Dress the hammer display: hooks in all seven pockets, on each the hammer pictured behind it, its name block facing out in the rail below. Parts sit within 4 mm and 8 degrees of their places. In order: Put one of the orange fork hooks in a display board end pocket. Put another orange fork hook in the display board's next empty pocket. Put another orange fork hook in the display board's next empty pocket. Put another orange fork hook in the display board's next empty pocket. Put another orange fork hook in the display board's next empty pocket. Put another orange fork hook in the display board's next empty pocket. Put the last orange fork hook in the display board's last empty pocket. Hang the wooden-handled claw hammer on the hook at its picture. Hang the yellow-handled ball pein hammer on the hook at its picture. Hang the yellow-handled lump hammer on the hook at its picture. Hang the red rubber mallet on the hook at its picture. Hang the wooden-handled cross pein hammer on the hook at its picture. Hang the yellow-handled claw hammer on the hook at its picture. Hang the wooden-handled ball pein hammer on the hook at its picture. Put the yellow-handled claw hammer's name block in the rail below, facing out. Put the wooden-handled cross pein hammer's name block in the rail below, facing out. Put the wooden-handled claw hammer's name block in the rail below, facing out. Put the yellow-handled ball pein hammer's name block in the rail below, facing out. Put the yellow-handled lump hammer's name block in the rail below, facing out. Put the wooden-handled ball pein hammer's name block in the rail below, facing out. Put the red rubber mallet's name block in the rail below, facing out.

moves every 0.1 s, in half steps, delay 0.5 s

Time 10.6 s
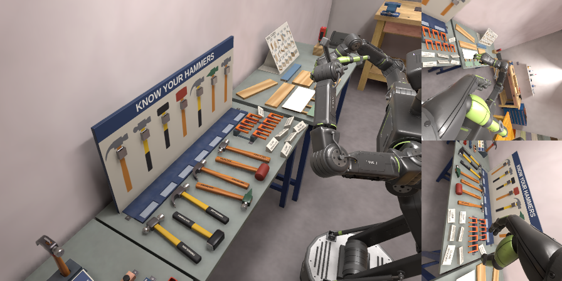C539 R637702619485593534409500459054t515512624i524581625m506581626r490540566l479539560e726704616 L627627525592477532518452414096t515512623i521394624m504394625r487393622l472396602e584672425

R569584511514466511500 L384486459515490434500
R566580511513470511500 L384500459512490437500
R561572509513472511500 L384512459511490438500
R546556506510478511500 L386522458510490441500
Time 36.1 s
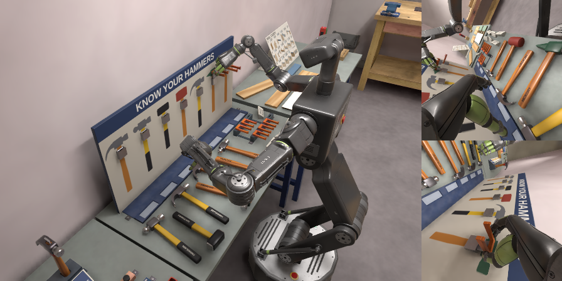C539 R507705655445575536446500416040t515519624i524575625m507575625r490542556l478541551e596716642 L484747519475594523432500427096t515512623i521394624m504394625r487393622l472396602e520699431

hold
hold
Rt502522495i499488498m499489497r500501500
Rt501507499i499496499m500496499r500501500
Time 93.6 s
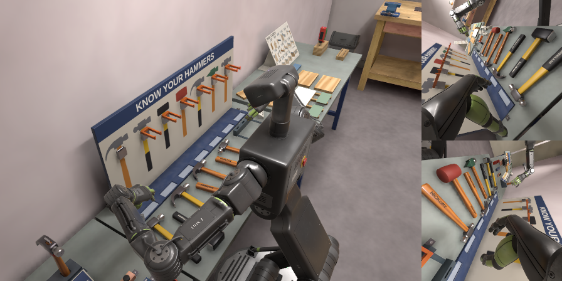C539 R552748608447578533447499415054t516512624i524581626m507581625r490540566l479539560e619740557 L427747454475594523432500427096t515512623i521394624m504394625r487393622l472396602e463699367

R514570511
R504550503
R500526500
hold
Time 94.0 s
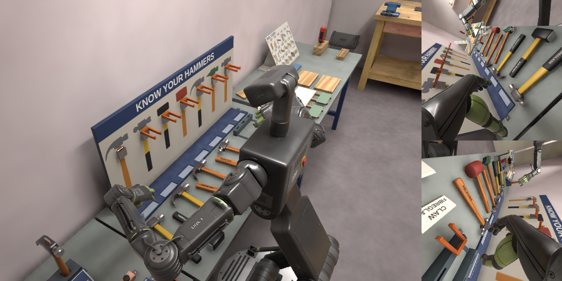C539 R563767616445576535446499416054t516512624i524581626m507581625r490540566l479539560e619743553 L427747454475594523432500427096t515512623i521394624m504394625r487393622l472396602e463699367

hold
hold
hold
hold
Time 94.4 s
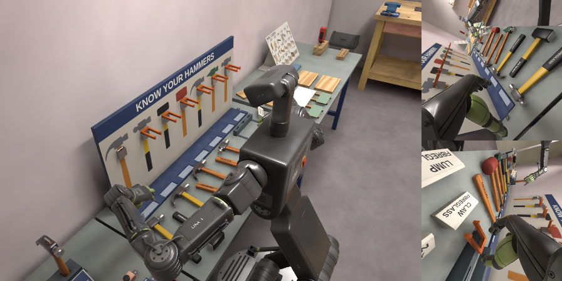C539 R565779618444575536446500416054t516512624i524581626m507581625r490540566l479539560e617745552 L427747454475594523432500427096t515512623i521394624m504394625r487393622l472396602e463699367

R498498496
hold
R499498498
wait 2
R499512498500498500500
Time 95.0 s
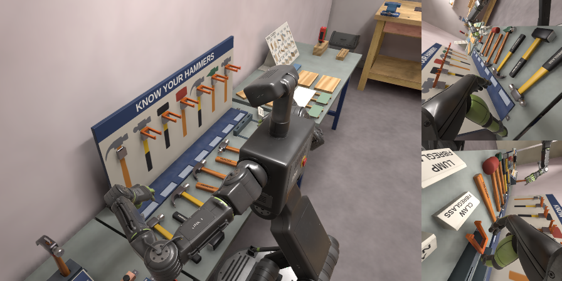C539 R565779618444575536446500416054t516512624i524581626m507581625r490540566l479539560e618745552 L427747454475594523432500427096t515512623i521394624m504394625r487393622l472396602e463699367

R500524496500496500500
R501528497500496500500
R500524500
R500514500
hold
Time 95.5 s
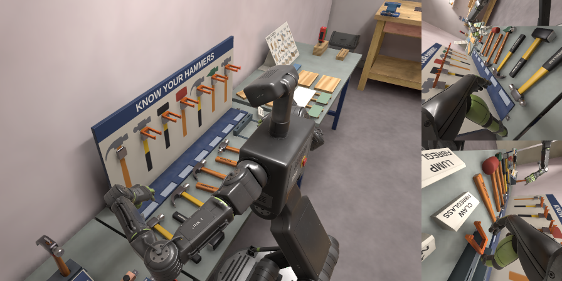C539 R564780618444575536446500416054t516512624i524581626m507581625r490540566l479539560e617745552 L427747454475594523432500427096t515512623i521394624m504394625r487393622l472396602e463699367

hold
hold
Rt499505500i500495500m499495500
hold
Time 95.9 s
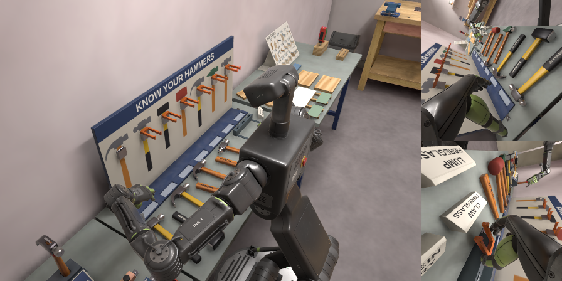C539 R564785617444575534448500415054t516512624i524581626m507581625r490540566l479539560e616746552 L427747454475594523432500427096t515512623i521394624m504394625r487393622l472396602e463699367

Rt500505500i500495500m500495500
Rt500504500i500495500m500495500
Rt500499500i500495500m500495500
Rt500504499i500498499m500498499
Rt501516497i499494499m500494498r500500498l500501498
Rt502528494i499490498m500490497r500500497l501500497
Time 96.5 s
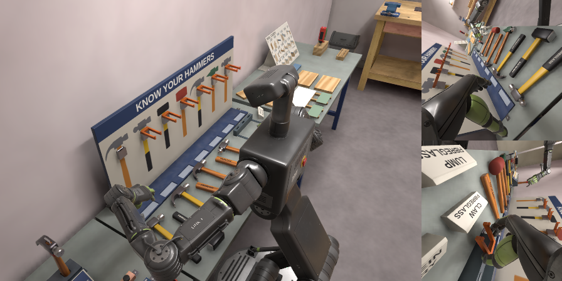C539 R564785617444575535448500415045t515516624i523577626m506576625r490540566l479539560e616746552 L427747454475594523432500427096t515512623i521394624m504394625r487393622l472396602e463699367

Rt503529493i499487497m500488496l501500497
Rt503529493i499485497m499486496r500500497l501500497
Rm499485496r500500497
Rr500500497l500500498
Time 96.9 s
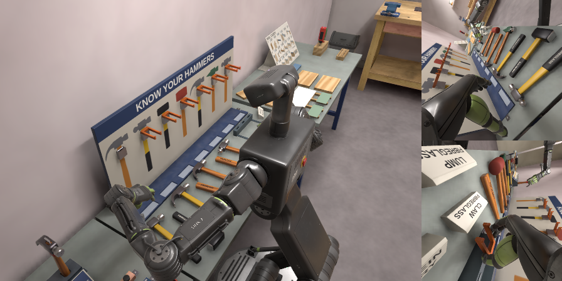C539 R564785617444575535448500415042t515517624i524574625m506574625r490540566l479539559e616746552 L427747454475594523432500427096t515512623i521394624m504394625r487393622l472396602e463699367

Rt503529492r500500497l500500498
R502488499
R502468499r500501497l500501498
R498448496
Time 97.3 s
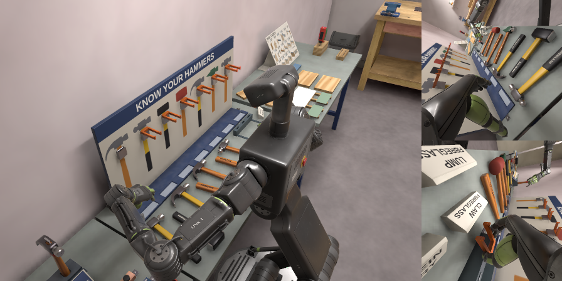C539 R564785617444575535448500415040t515519624i524574625m506574625r490540561l479539555e616746552 L427747454475594523432500427096t515512623i521394624m504394625r487393622l472396602e463699367

R496436493499500498500
R483434480497500495500m500486495r499501499l500501499
R459436460494500492500
R441444443493500490500
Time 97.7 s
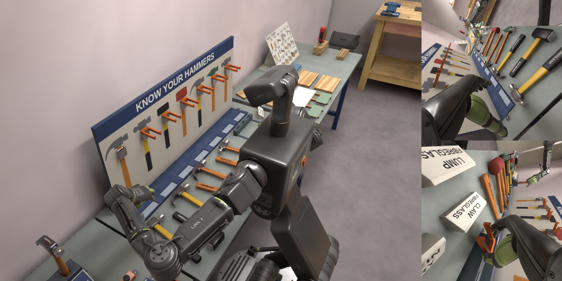C539 R564782617444575534448500415040t515519624i524574625m506574625r491540558l479539553e617745552 L427747454475594523432500427096t515512623i521394624m504394625r487393622l472396602e463699367

R431450432492500488500t502529492r500501499l500501499
R427452430493500490500
R426456430493500490500
R425458429493500490500
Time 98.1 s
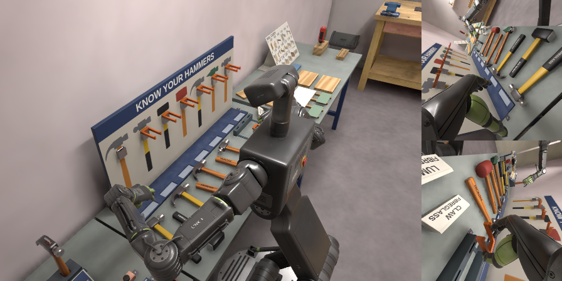C539 R560769613447578533447500415040t515519624i524574625m506574625r490541557l479541552e619744552 L428747454475594523432500427096t515512623i521394624m504394625r487393622l472396602e463699367

R425460429494500492500
R425460429495500494500
R426460430495500494500
R425460429495500494500
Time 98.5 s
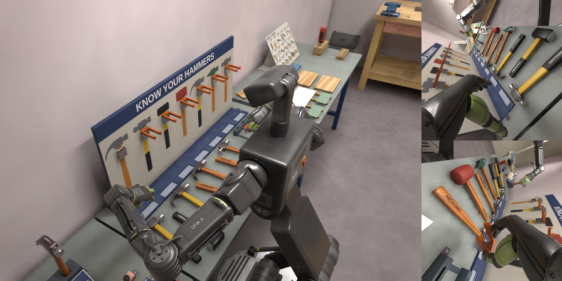C539 R545759598454584529447500415040t515519624i524574625m506574625r490542556l478542551e617745552 L427747454475594523432500427096t515512623i521394624m504394625r487393622l472396602e463699367

R425460429495500496500
R426460430495500496500
R424460431496500497500e422494541
R423460430496500497500e407498535
